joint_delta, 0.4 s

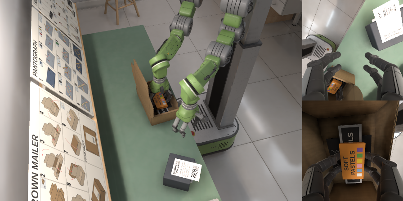R joints -52 37 10 48 140 118 10, 428 239 841, -1 -1 -100, -100 -3 1, 52, tips 19 -34 146, 18 34 146, -18 34 146, -18 -34 146. L joints 46 -12 83 39 125 141 -68, 389 511 953, 0 0 -100, 85 53 0, 59, tips 18 37 146, 18 -37 146, -18 -37 147, -18 37 147. Torso joints 736. Base. Camera 697 1133 1919, -16 -63 -76, -97 26 -1

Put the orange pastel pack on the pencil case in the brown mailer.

R500501493498509484509499t500499500i500500500m500500500r500500500 L500501499499500500500501t500499500i500500500m500500500r500500500 B500500500
